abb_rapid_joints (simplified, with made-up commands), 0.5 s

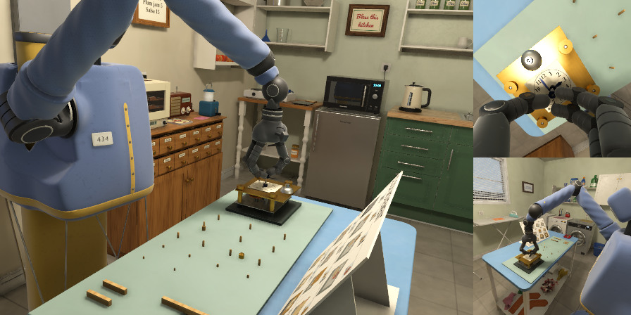R joints 134 -1 -114 105 -55 36 -40, 603 207 114, 0 -1 -100, -53 -85 1, 3, tips 0 -15 159, 15 13 161, -15 9 159. Torso joints 454. Base. Camera 1141 -782 472, -53 81 -26, 82 57 8
MoveAbsJ [133.8,-1.2,-114.2,104.9,-54.7,36.3,-40.2], v10, fine, tool0;
g_MoveTo 3.3;
Set_thumb [0.0,-14.7,158.8];
Set_index [15.2,13.5,160.7];
Set_middle [-15.2,8.8,159.2];
Set_torso [454.2];
Set_base [0.0,0.0,0.0];

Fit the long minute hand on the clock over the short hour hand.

MoveAbsJ [132.7,-1.4,-114.3,105.2,-54.6,35.1,-38.9], v30, fine, tool0;
g_MoveTo 0.0;
Set_thumb [0.0,-12.8,157.4];
Set_index [15.2,8.7,158.6];
Set_middle [-15.2,8.8,159.1];
Set_base [-0.1,0.0,0.0];
